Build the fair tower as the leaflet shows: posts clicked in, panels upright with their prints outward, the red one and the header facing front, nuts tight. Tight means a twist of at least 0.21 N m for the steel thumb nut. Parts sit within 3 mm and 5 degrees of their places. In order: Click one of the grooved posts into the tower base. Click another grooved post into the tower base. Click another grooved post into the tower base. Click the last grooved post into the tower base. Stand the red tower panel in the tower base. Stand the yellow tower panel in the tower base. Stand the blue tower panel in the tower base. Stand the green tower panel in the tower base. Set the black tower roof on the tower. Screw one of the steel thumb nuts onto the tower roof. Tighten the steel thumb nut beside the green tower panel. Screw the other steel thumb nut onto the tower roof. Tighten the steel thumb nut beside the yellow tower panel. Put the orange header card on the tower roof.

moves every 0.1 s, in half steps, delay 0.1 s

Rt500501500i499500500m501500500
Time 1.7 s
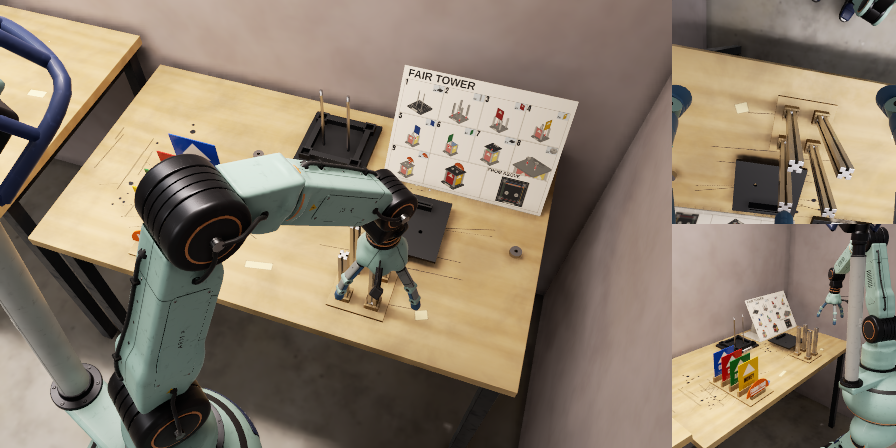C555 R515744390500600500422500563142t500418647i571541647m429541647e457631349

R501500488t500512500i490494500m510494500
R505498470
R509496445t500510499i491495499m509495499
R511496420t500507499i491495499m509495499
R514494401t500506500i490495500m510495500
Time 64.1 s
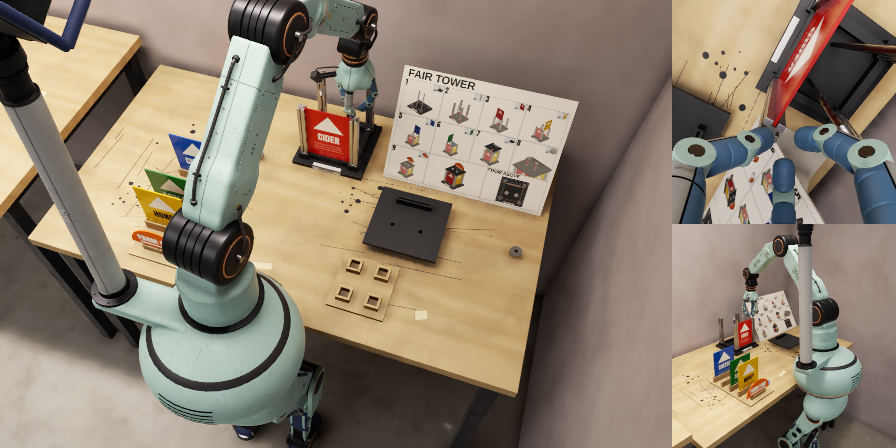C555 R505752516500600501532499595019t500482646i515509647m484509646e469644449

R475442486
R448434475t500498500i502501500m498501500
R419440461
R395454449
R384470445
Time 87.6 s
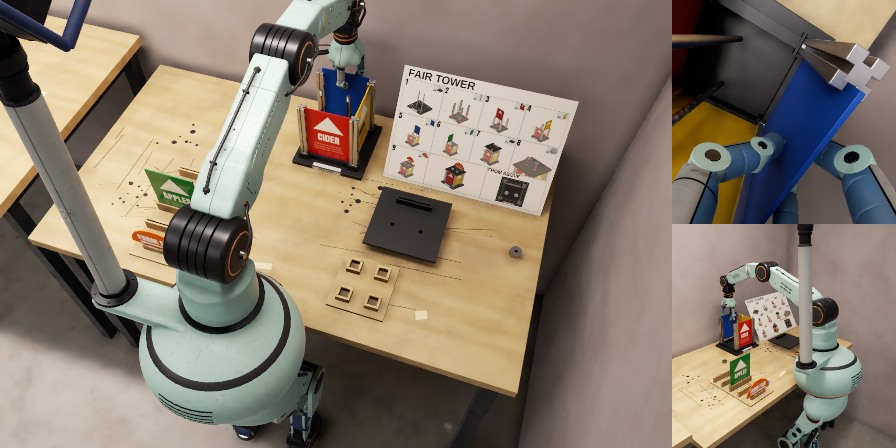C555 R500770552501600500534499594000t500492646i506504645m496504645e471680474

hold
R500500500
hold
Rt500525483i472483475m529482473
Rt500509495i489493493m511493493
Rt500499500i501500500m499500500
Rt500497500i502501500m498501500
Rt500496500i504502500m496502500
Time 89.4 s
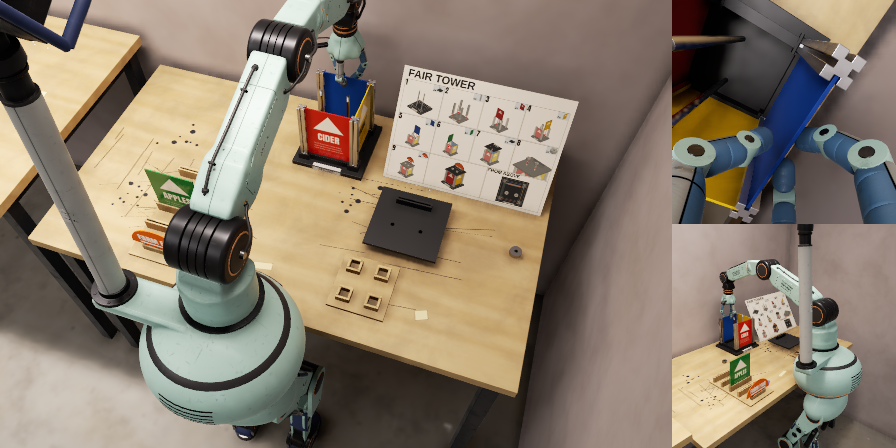C555 R499758551501600501534499594021t500482646i516510647m484509647e469672471

R449430465t500499500
R425440444
R409454434
R402468429500498502500
R398480428
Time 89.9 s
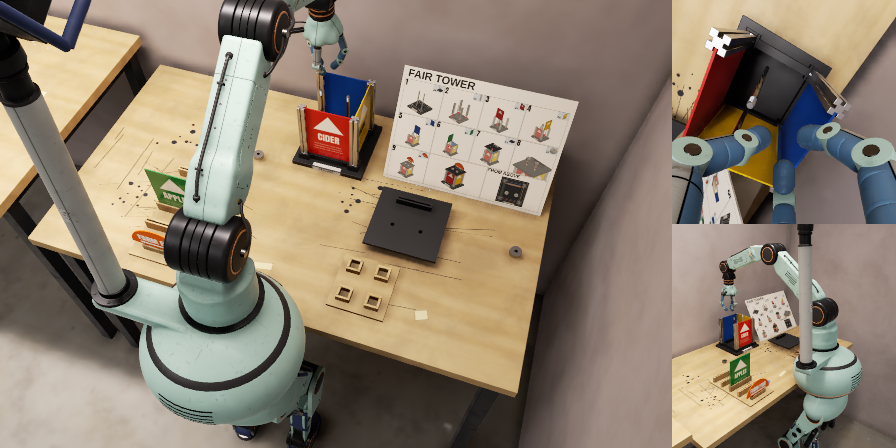C555 R484743540502600501534499594024t500480646i517510647m483510646e460652461

R395488425
R394494427
R394496427497498503500
R396498427
R396502427
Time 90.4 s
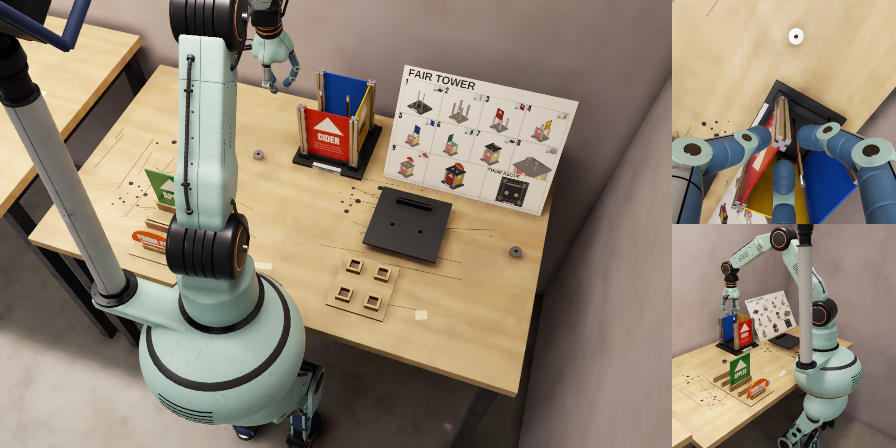C555 R453739518501600501532499595024t500480646i517510647m483510646e446632441

R396504427
R395506425
R396510427
R396514427
R396518427
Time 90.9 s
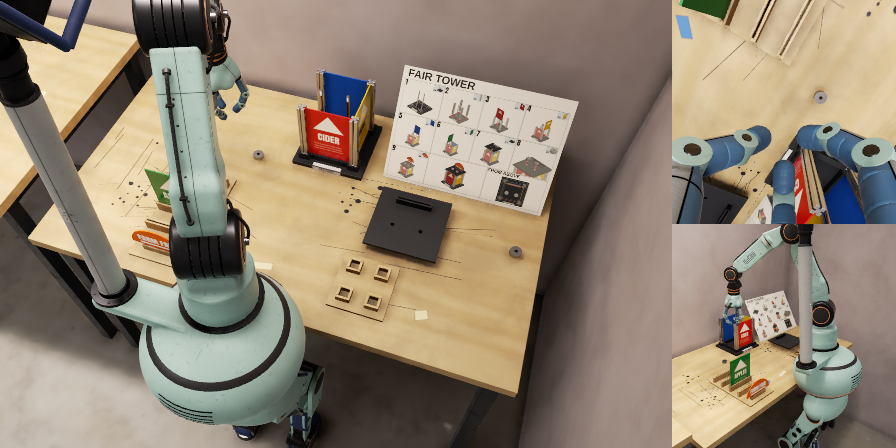C555 R428741500501600501532499595024t500480646i517510647m483510646e439627430

R396522427
R400534430
R407546436499500504500
R429558452
R454564468
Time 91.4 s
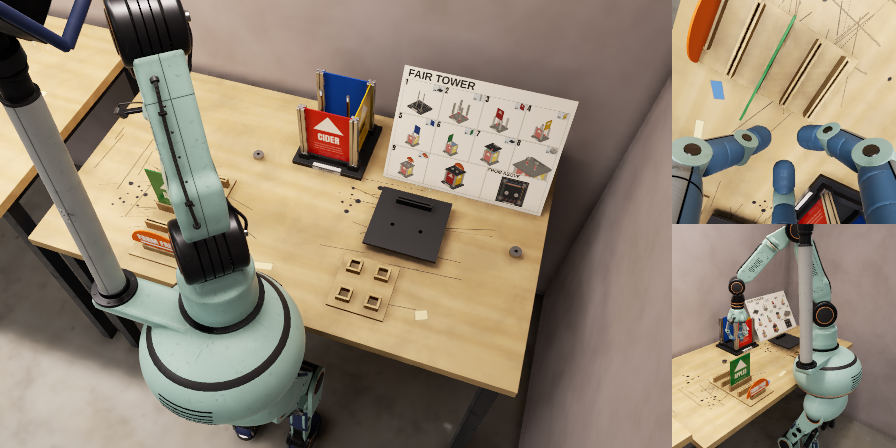C555 R399750479501600501532499595024t500480646i517510647m483510646e429626427

R477556486
R493542496
R498522500
hold
hold
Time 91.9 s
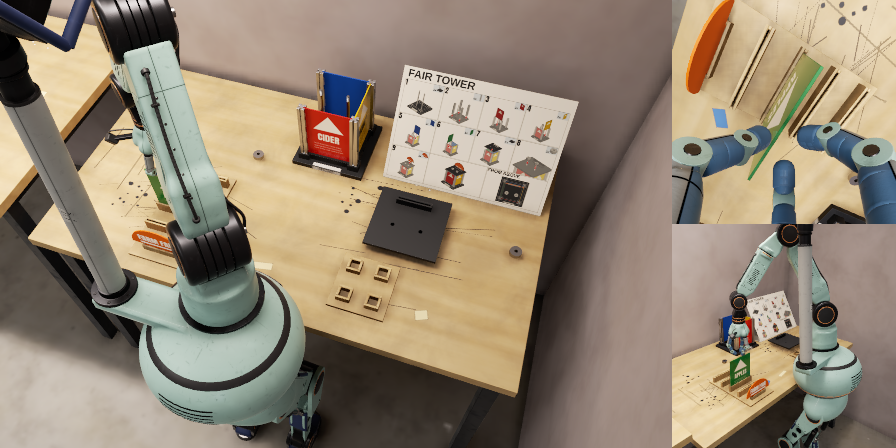C555 R395761476500600500532500595024t500480646i517510647m483510646e424629432

hold
R501512502
R501524502
R500534500
R499540498
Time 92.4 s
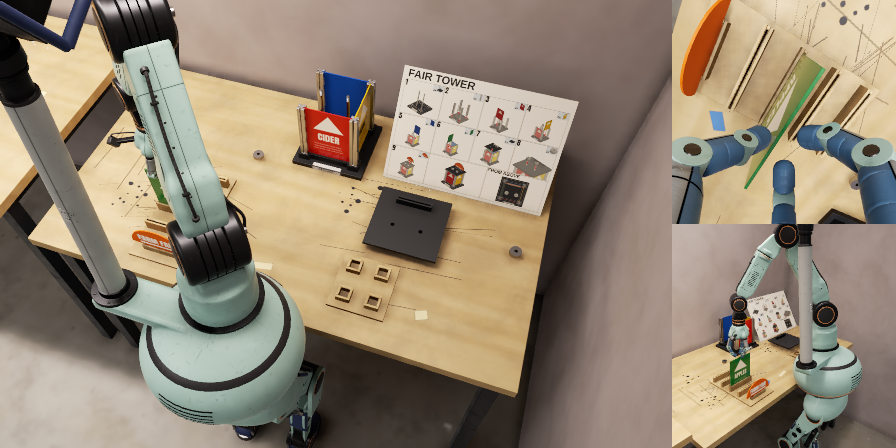C555 R395766476500600500532500595024t500480646i517510647m483510646e423631436

R499532498
R500520498t500504500i495497500m504498500
R500518498
R500520498t500504500m504498500
R498514500t500504500i495497500m504497500
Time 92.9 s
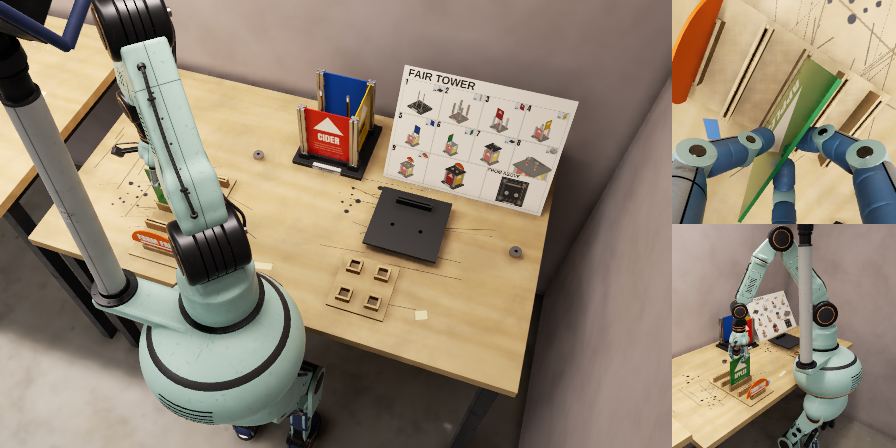C555 R395773476500600500532500595016t500484646i513508647m486508647e420634440

Rt500504500i495497500m504497500
Rt500504500i495497500m504497500
Rt500504501i495497500m505498500
Rt500504500i495497499m505498500
Rt500499500i499499499m505497500
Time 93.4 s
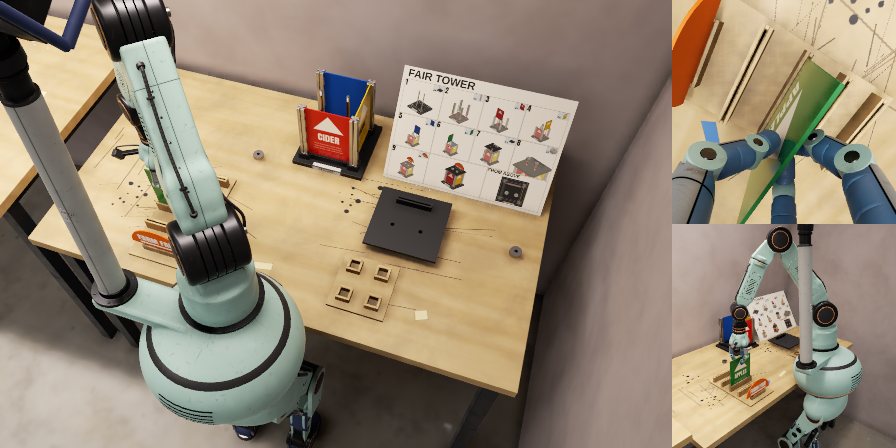C555 R394773476500600500532500595005t500488647i508505648m491505647e420635441

Rt500502499i497498499m502498499
Rt500516492i482489488m516490488
Rt500528482i469481472m529483473
Rt500534474i462477458m537478459
R500496500
R500480500m535479461
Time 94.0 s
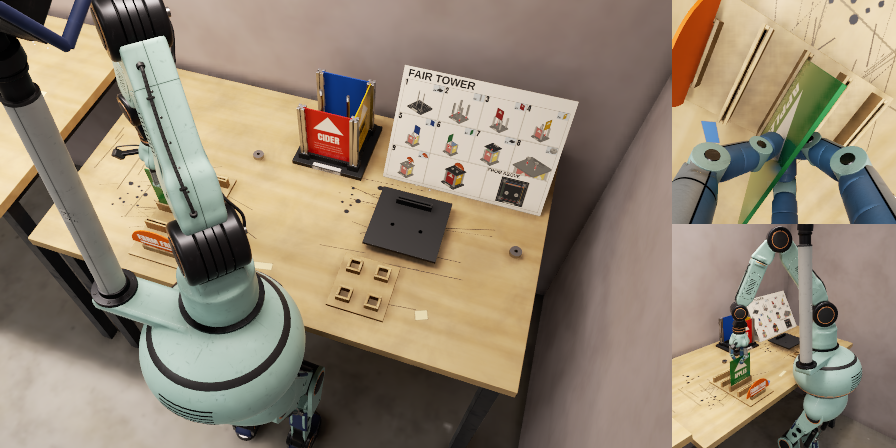C555 R394773476500600500532500595000t500491646i505504646m495504646e420635441

R502462500
R504444501500502500500
R507432504500506500500
R526420521500514500500
R548412539498524500500
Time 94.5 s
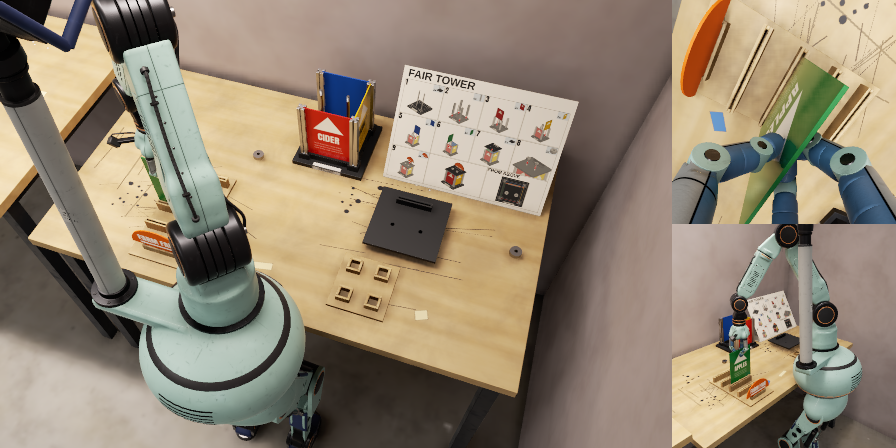C555 R396759476499600501535500594000t500492646i505504646m495504645e427627430

R568414552498534500500
R580424561500540500500
R587428567500548500500
R586434569500552500500
R588438571500554498500
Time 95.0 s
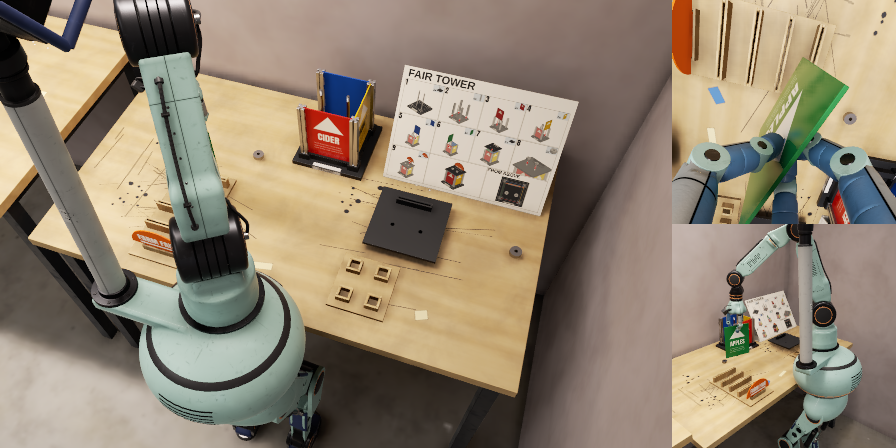C555 R413739490498600500563501578000t500492646i505504646m495504645e436624424

R590440571500556498500
R590444571500558500500
R590446571500560500500
R591450572500558500500
R593454574500556500500
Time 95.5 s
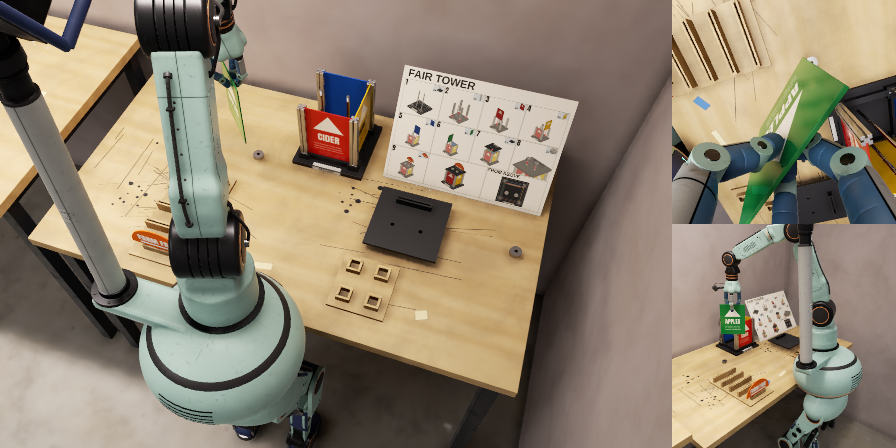C555 R438723509498600501594502535000t500492645i505504646m495504645e442626429

R597460575500554498500
R596468577500552498500
R598482578500546500500
R598500578500538500500
R585526566500530500500
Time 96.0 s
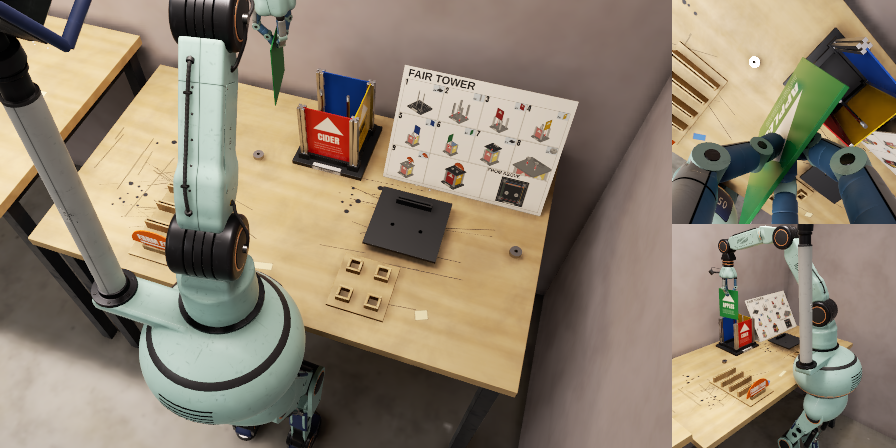C555 R467713532497600501598503482000t500492645i505504646m495504645e453639449

R560548548502522499500
R533550527502512499500
R512538511500504498500
R501522502
hold
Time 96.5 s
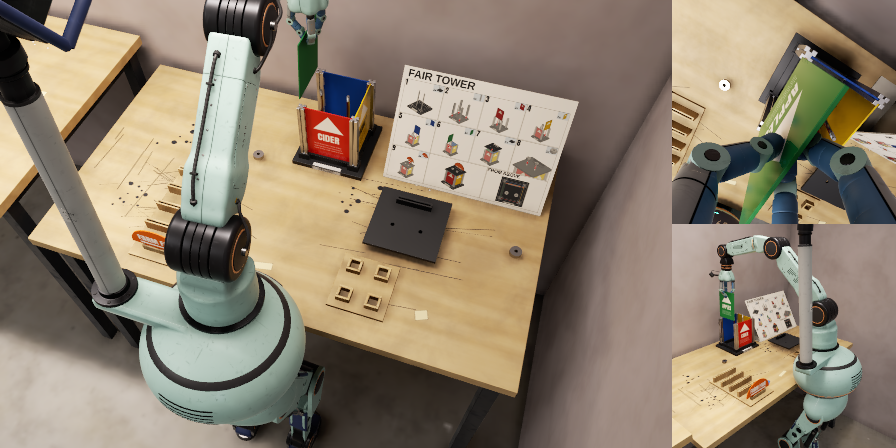C555 R478723541498600501595502468000t500492645i505504646m495504645e458648457

hold
R500500500502500500500
hold
hold
R499506498499500496500
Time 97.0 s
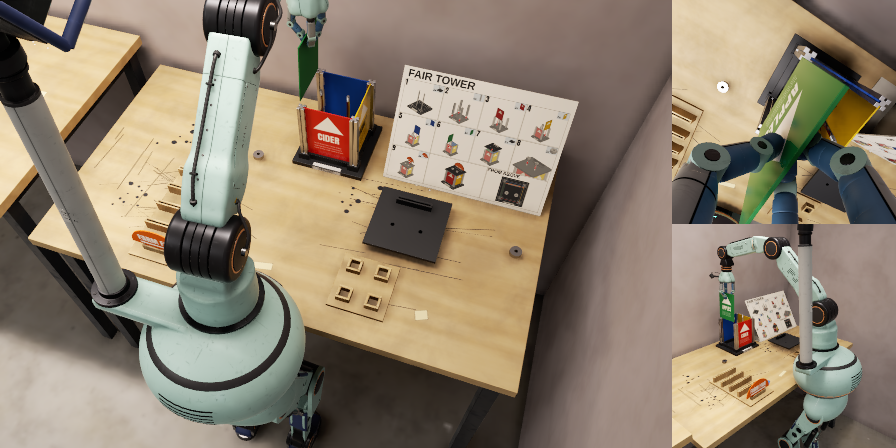C555 R478724541498600502595503468000t500492645i505504646m495504645e458647457

R497510497498502491500
R496508499
R500506500501500496500
R500508500
R500508500
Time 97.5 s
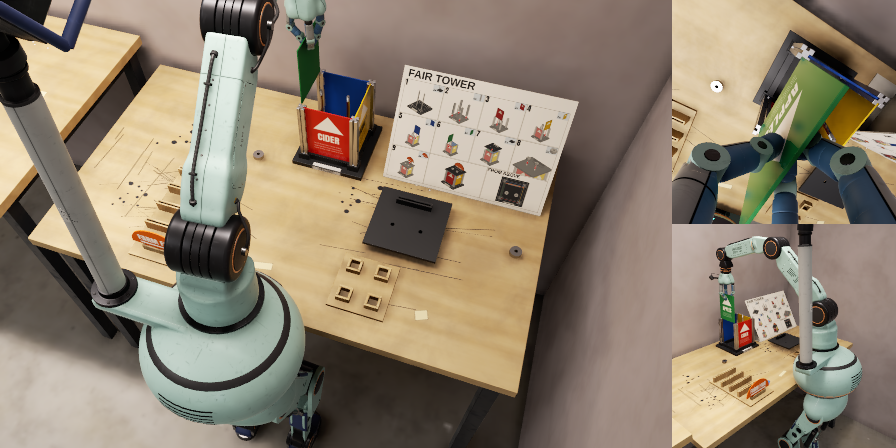C555 R478726541503600502595498468000t500492645i505504646m495504645e456647457

R500510500
R500512500
R500508500
hold
hold
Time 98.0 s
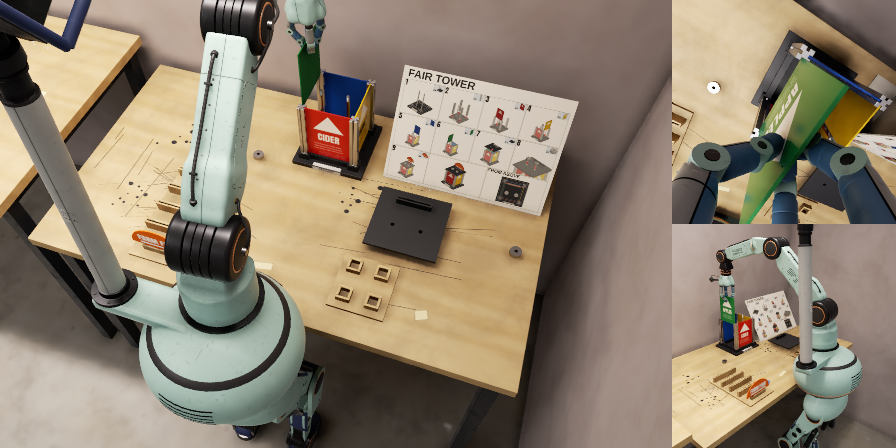C555 R478728541503600502595498468000t500492645i505504646m495504645e457647457

R498520500
R498544500
R500570500
R500588500
R500598500
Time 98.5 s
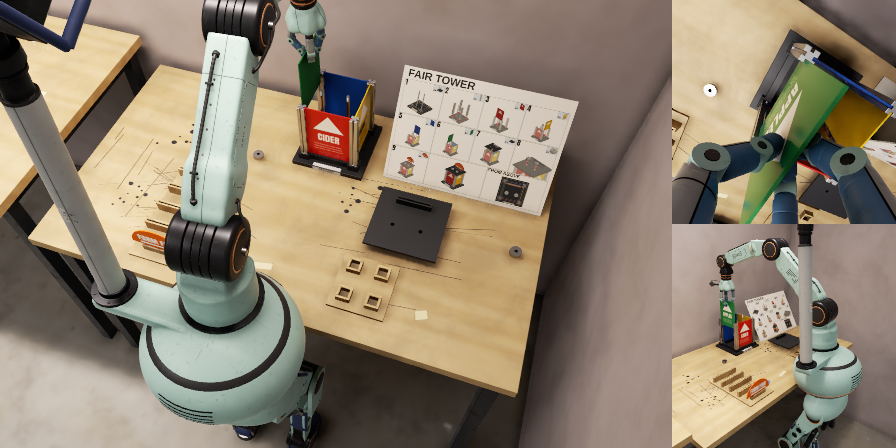C555 R478737541503600501595498468000t500492645i505504646m495504645e457649459

R500598500
R500592500
R500582500
R500558500
R500536500
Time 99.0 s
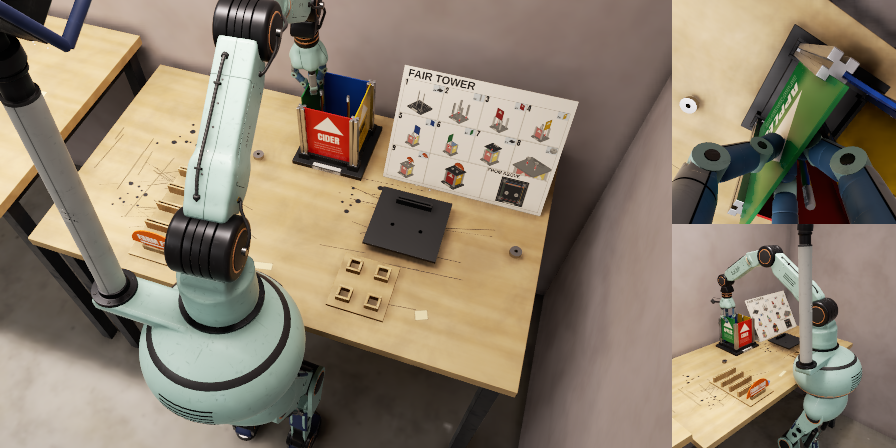C555 R478764541503600501595498468000t500492645i505504646m495504645e459659466

R500518500
hold
Rt500531476
hold
R500502500t500525483i470481472m529482473
Rt500509496i488493493m511493493
Rt500499500i501500500m499500500
Rt500497500i502501500m498501500
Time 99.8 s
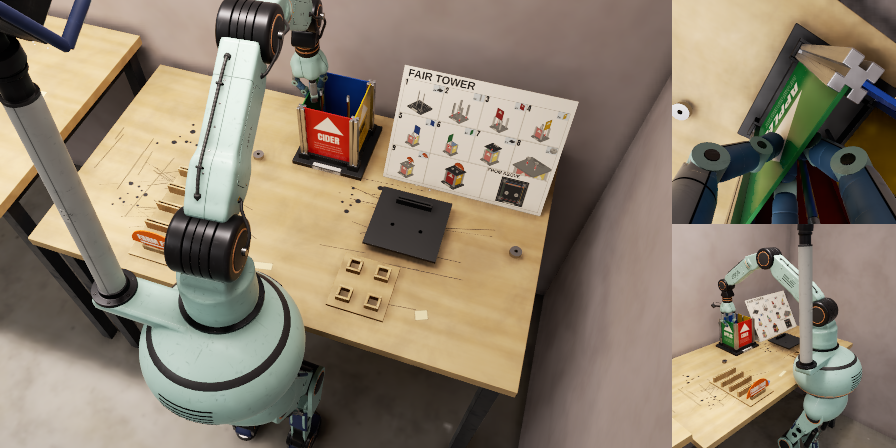C555 R478767541503600502595498468000t500491646i505505646m494505646e459660467

Rt500495499i504502499m496502499
Rt500494500i506503500m494502500
Rt500494500i507502500m494502500
Rt500498501m495501501
R500496500t500498501i505501501m496502501
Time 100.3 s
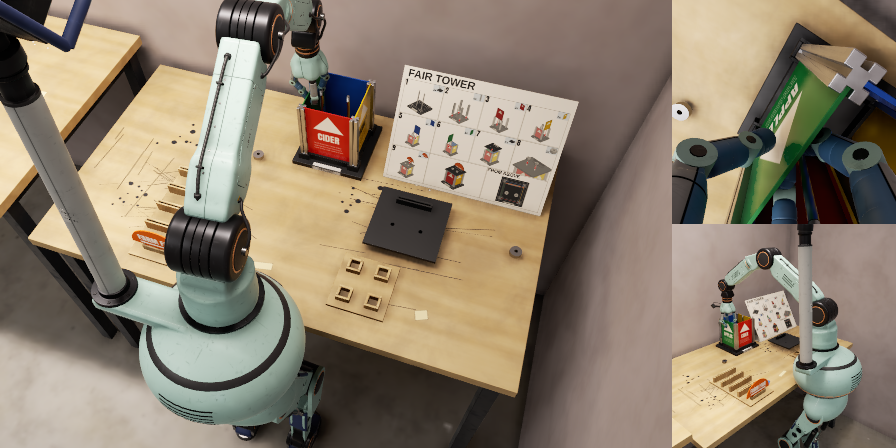C555 R478768541503600502595498468014t500483646i512508646m488507646e459660467

R500482500
R498462500t500499500i502501500
R499444498
R501432494t500495500i504503500m495503500
R508430477500496502500t500488500i510506500m489506500
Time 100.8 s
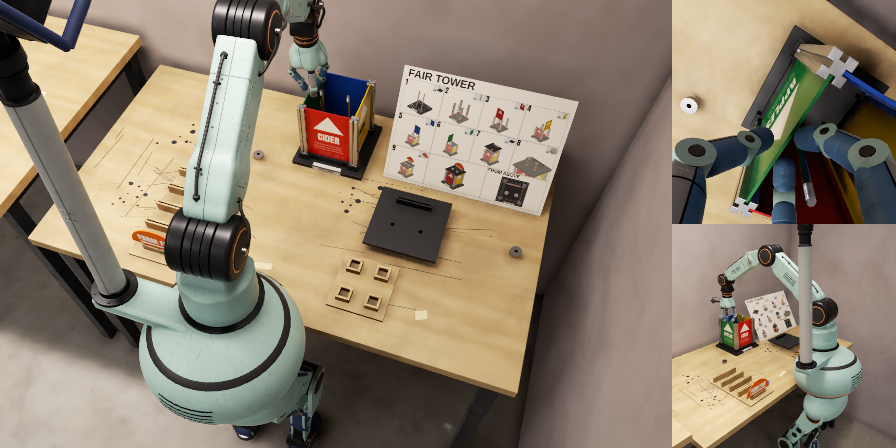C555 R477758540503600502595498468020t500482647i516509647m485509647e458656465

R517432457498488501500
R536452431498478500500i507504500
R555474411498466500500
R569498404498456500500
R578516408498450500500
